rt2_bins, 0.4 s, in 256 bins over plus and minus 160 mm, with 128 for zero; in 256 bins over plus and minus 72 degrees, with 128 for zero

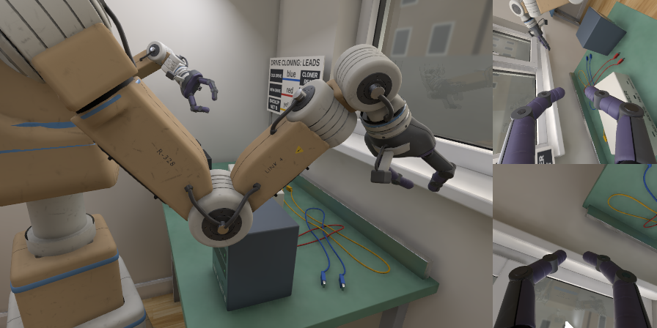R 506 -476 273, 69 -15 -71, -5 97 -25, 22, tips 0 -20 146, 0 19 146. L 422 100 342, 8 -90 -42, -39 36 -85, 27, tips 0 22 146, 0 -21 146. Base. Camera 6 -649 446, 57 76 -33, 81 -59 4

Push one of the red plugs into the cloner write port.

0 128 228 99 96 148 168 210 128 128 128 128 128 128 134 121 120 135 106 115 199 128 128 128 128 128 128 128 128 128
